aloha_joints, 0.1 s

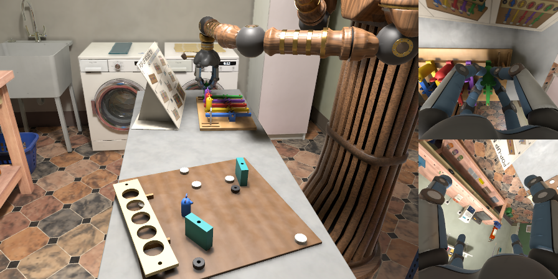R joints -51 115 59 88 -89 -96 -133, 774 -207 614, 57 3 -82, -1 100 3, 195, tips 0 -110 179, 109 0 179, 0 109 179, -109 0 179. L joints -28 86 -89 61 86 -89 -146, 513 -416 101, 0 0 -100, 58 -81 0, 19, tips 0 19 178, 20 0 177, 0 -20 178, -20 0 177. Torso joints 307. Base. Camera 897 1077 611, -23 -85 -46, -97 25 3
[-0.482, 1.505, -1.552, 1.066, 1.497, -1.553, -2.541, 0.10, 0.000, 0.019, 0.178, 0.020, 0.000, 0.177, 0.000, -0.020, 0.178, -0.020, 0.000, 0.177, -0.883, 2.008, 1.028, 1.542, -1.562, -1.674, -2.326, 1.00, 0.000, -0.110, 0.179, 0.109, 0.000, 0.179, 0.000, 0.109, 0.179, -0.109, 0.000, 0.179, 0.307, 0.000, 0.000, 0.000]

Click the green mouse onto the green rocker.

[-0.482, 1.494, -1.568, 1.064, 1.495, -1.532, -2.542, 0.02, 0.000, 0.000, 0.166, -0.007, 0.000, 0.160, 0.000, 0.009, 0.159, 0.007, 0.001, 0.159, -0.882, 2.009, 1.028, 1.541, -1.563, -1.674, -2.325, 1.00, 0.000, -0.110, 0.179, 0.109, 0.000, 0.179, 0.000, 0.109, 0.179, -0.109, 0.000, 0.179, 0.307, 0.000, 0.000, 0.000]
